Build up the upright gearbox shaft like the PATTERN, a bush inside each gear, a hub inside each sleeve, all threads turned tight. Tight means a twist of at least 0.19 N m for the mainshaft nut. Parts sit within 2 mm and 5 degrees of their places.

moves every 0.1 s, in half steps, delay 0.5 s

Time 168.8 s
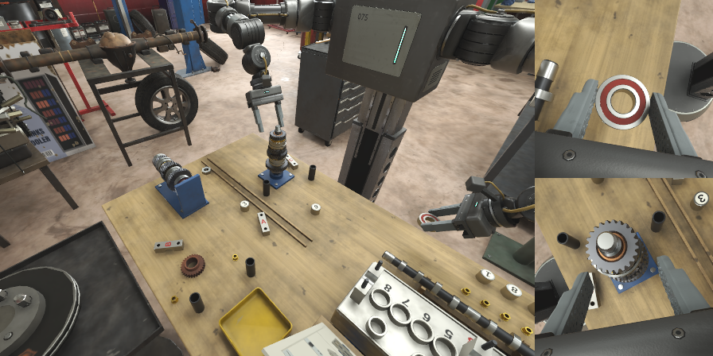C542 R502607430521586454409500459065e459539514 L601625351452576544568500574051e687542342

R383518496524566497500 L404464577500498500500
R390536500526568493500e511496438 L404462577
R399560500525570490500e517504423 L405462575499498502500e378482487
R407580497524572488500e521530414 L405464575e370474494
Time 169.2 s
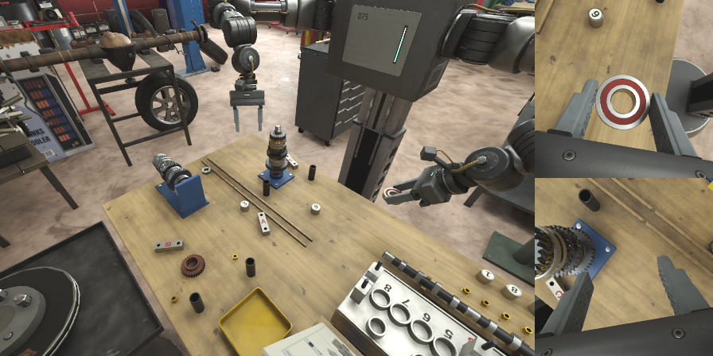C542 R482611432501593464400501499065e459536514 L581618366451576543566500575051e675540337

R421594496521568486500e528546406 L404462574502496501500e368472504
R441596497515554488500e533552414 L405466575e373476511
R457584496508538493500e532554429 L407464576500498500500e372474527
R477566497504520497500 L406462578499498502500e373472534
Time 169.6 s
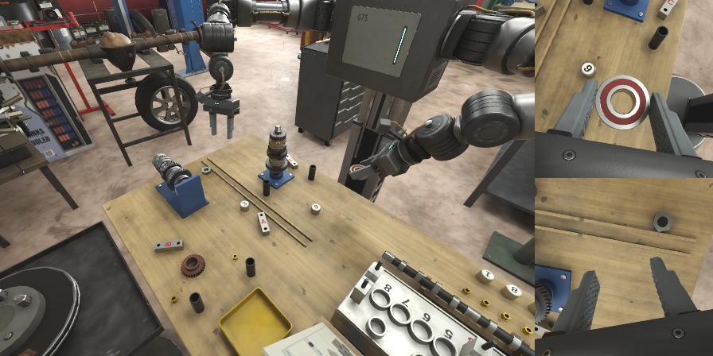C542 R458618432493598483411501546052e461534504 L561610383451576542565500576051e653538331

R494550499 L407462576e379470544
R500526500500500500500 L409464577499498502500e387470550
R502510501 L410464575500498500500e391472559
L416470567e409478555
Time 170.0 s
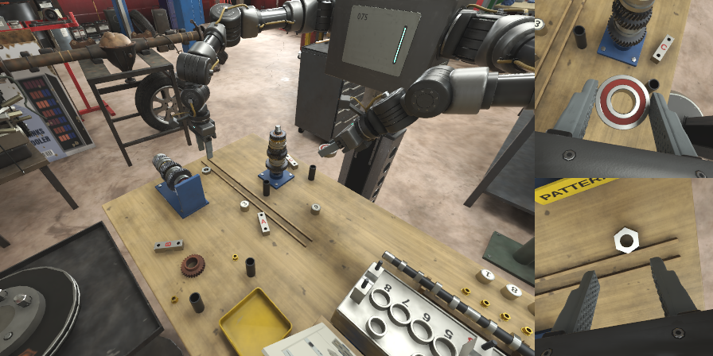C542 R444634431498600498437500577052e466542485 L543604396450576542564499577051e626533331

L432482555e428490549
L458504534e455502531
L481524515
L496522503
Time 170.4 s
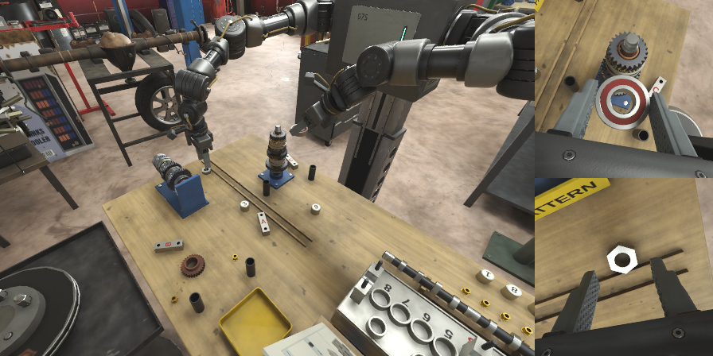C542 R441644431500600500444500583052e470550479 L521596415449576541563500578051e599527340

hold
hold
hold
hold
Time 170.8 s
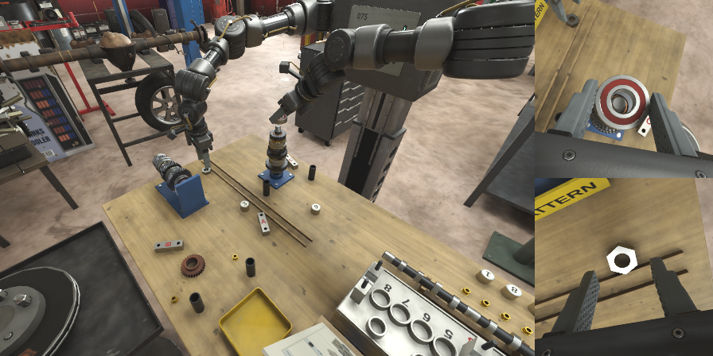C542 R441645431500600500444500583052e470550479 L508593424449576541562500578051e583524351

hold
hold
L502500496
hold
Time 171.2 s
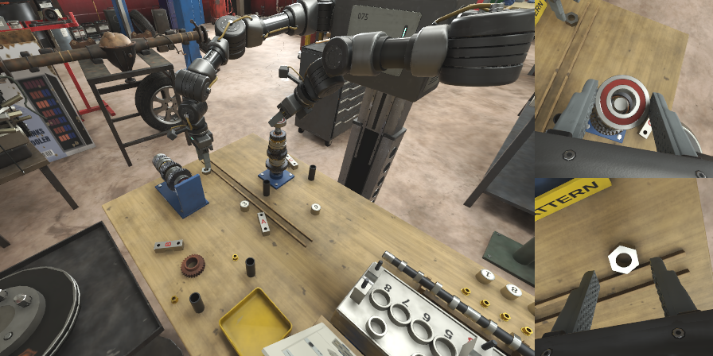C542 R441645431500600500444500583052e470550479 L508596425449576541562500578051e582526351

hold
hold
L501502503
R500504500 L500506504
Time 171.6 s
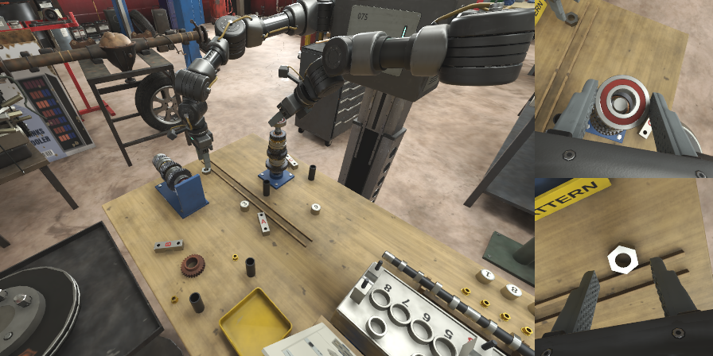C542 R441645431500600500444500583052e470550479 L508596425449576541562500578051e582526351

R500522500 L501514503
R503542499500498500500 L502520501
R503548499 L500524500
R500540500499498502468 L500526500
R500522500 L500524500
R500508500 L502522501
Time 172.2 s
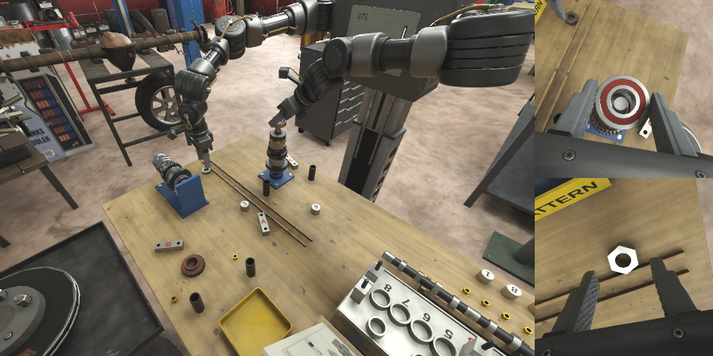C542 R441645431500600500444500583052e470550479 L508597425449576541562500578051e582527351

R500500500500500500500
L502504501
hold
hold
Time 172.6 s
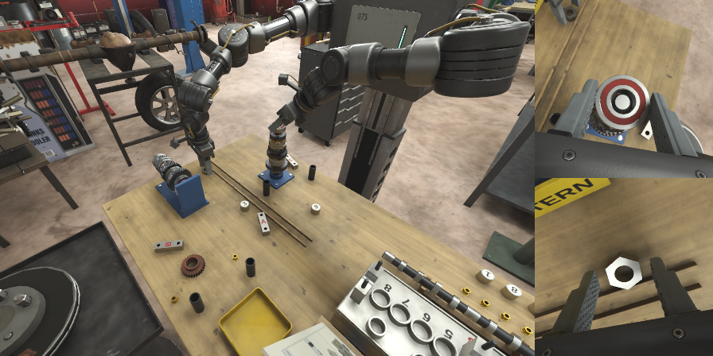C542 R442654431500600500443500582052e472556476 L508602425449576541562500578051e582531351

hold
hold
R500474500500498500500 L502500501500500500513
R502444501500490500500
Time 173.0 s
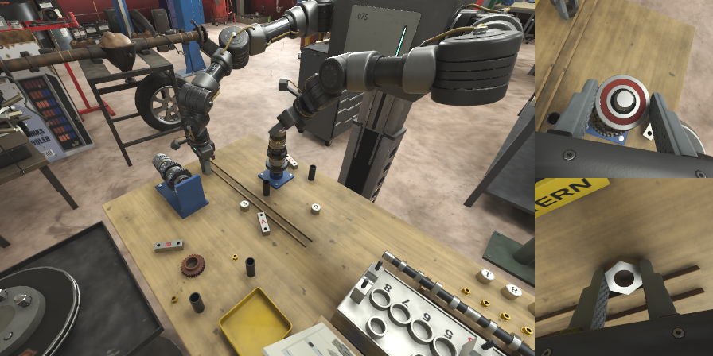C542 R442655431500600500443500582032e473557476 L508605425449576541562500578051e581533351

R504408500500466500500 L504500497
R513388500501442498500 L507496495
R544388498501428498500 L521492486500498500500
R578406493501422498500 L535488471
R602418489501420498500 L552486441499496502500
R612428488501420498500 L563486413499492502500
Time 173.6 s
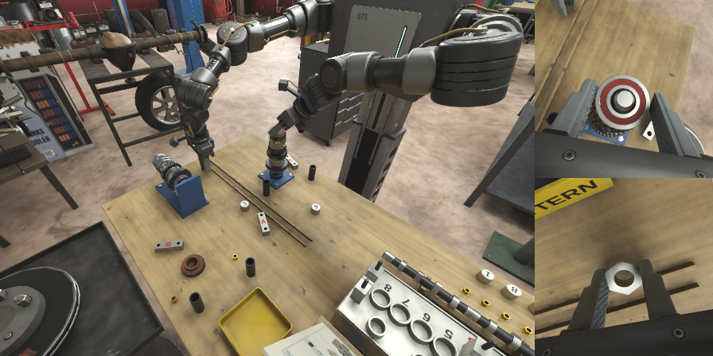C542 R442650431499600500440500580032e471553478 L508605425449575541562500578062e582533351

R615432487501420498500 L558496391500492500500e604494446
R615432487501420498500 L546506384501492498500e602498454
R614432489501420498500 L535510392501494498500e592502464
R611434489501420498500e530436473 L529508409500494500500e575504476
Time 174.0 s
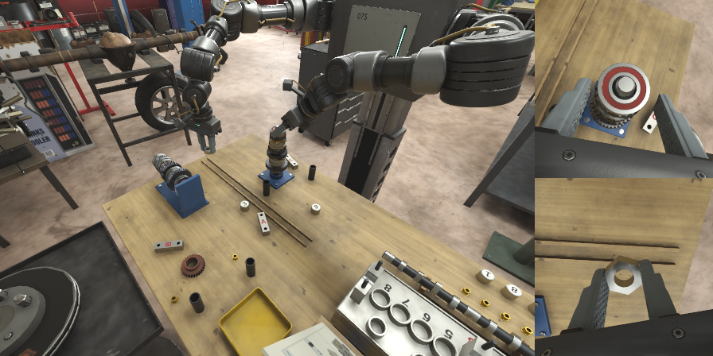C542 R450628430499600500410500543032e467535484 L512604422449576540561500579064e586532348

R612434488501420498500 L519504431
R612434488501424498500 L513502453
R602444489503440499500 L507504477
R585458492503458499500e544444466 L502502492
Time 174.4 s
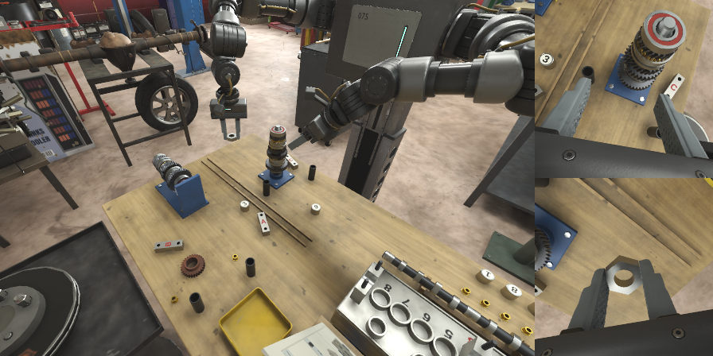C542 R473613427499600499401499486032e468522484 L523603401446575537557500582064e606531337

R555490494501478498500e533464474 L500500500
R526518498
R507522499
hold
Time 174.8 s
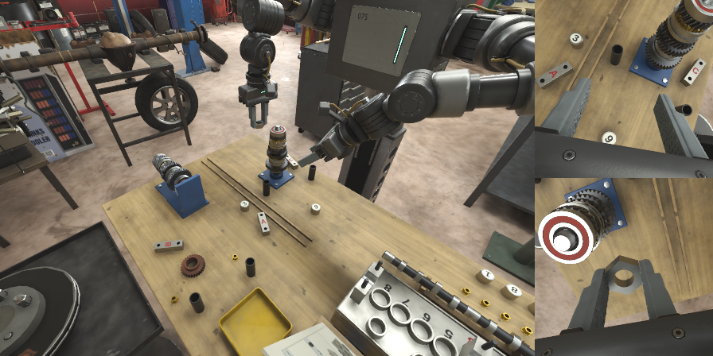C542 R494601425500600499420499440032e475509478 L528604386445575536555500584064e619532333

hold
R502500501
hold
hold
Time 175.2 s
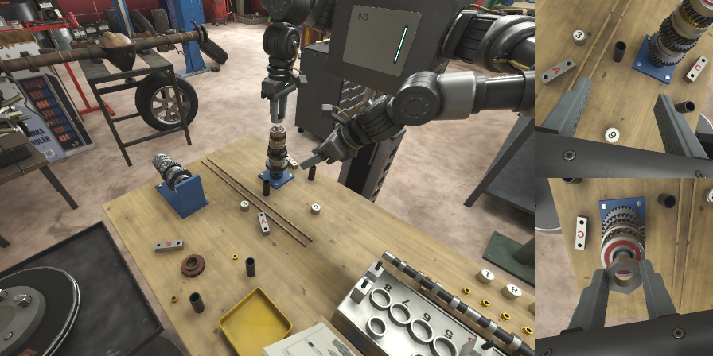C542 R509596424500600500438500421032e481503473 L529604384445575536555500584064e620532333

hold
L497500501
hold
hold
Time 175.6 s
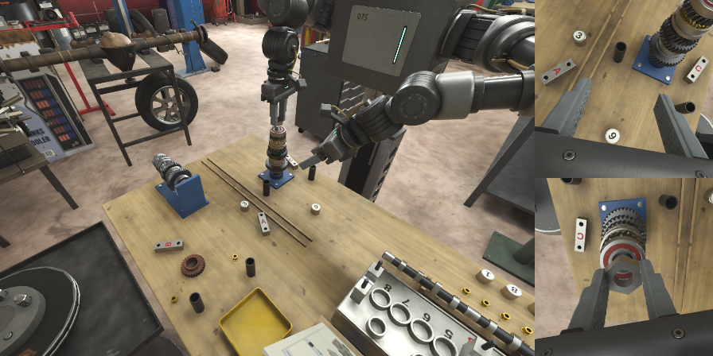C542 R509597423500600500438500422032e481504473 L528604384445575536555500584064e620532333

hold
R500508500
R500516500
R502520501
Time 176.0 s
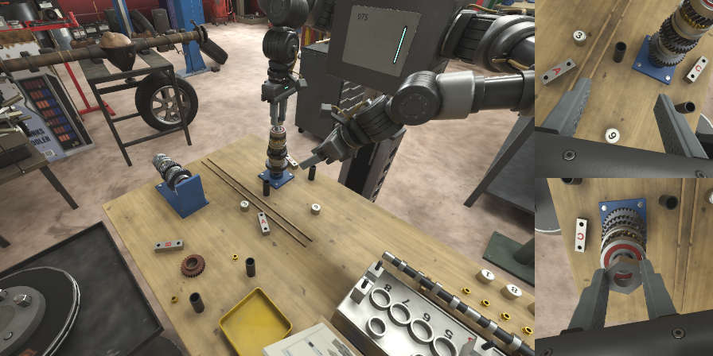C542 R509597423500600500438500422032e481504472 L528604384445575536555500584064e620532333

R500518500
R500510500
R500502500499508502500
R500502500499548502500
R500502500500592500500
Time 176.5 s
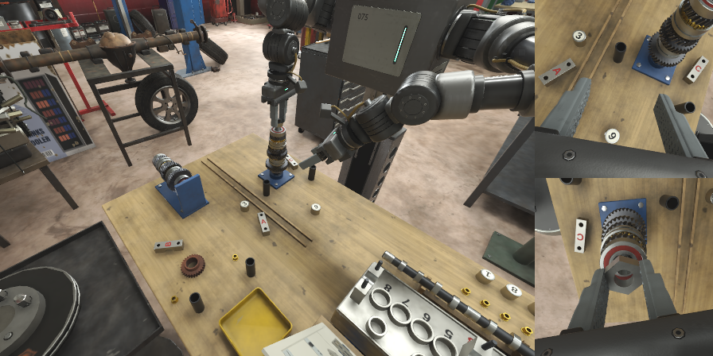C542 R509599423500600500438500422032e481505472 L528604384445575536555500584064e619532333

R500502500500614500500
R500502500499620502500e493514501
R500502500499622502500e498502499
R500502500499620502500e503492499
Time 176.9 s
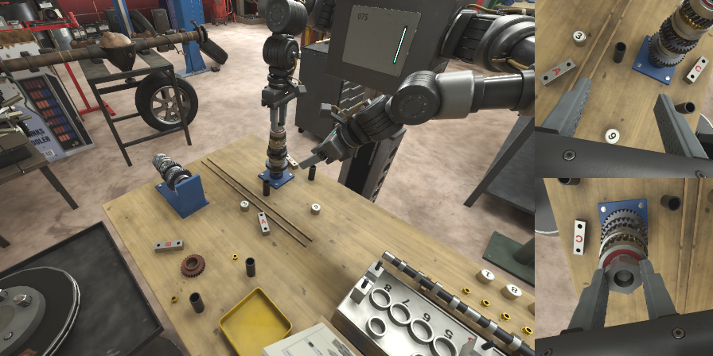C542 R509601423500600500436500423032e480506471 L528604384445575536555500584064e619532333

R500502500499620502500
R499502502499622502500e498510499
R499502502499620502500e502496501
R499502502499620502500e504490500
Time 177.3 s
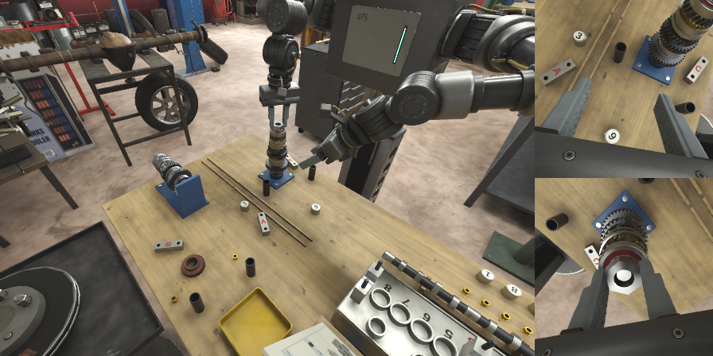C542 R509601423500600500401500486032e479510472 L528604384445575536555500584064e619532333

R499502502500620500500
R499502502500622500500e496512500
R499502502500620500500e504494497
R499502502500620500500 L499500502
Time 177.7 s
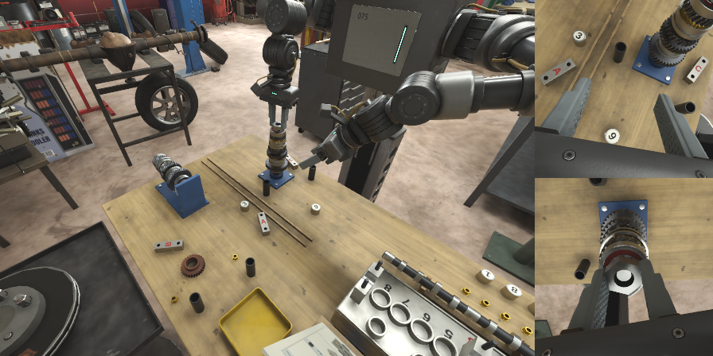C542 R509601423500600500426500567032e478510472 L528604384445575536555500584064e619532333

R499502502500620500500e497504501
R499502502500620500500e503498499
R499502502500620500500e505492498
R499502502500620500500
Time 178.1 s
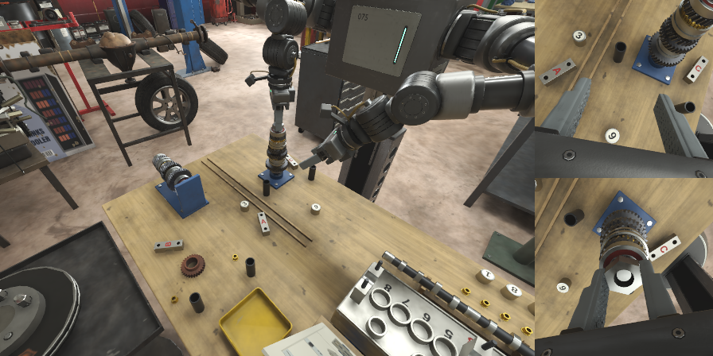C542 R509601424500600500504500600032e478510472 L528604384445575536555500584064e620532333

R500502500500618500500
R500502500500612500500e497514496
R500502500500572500500
hold
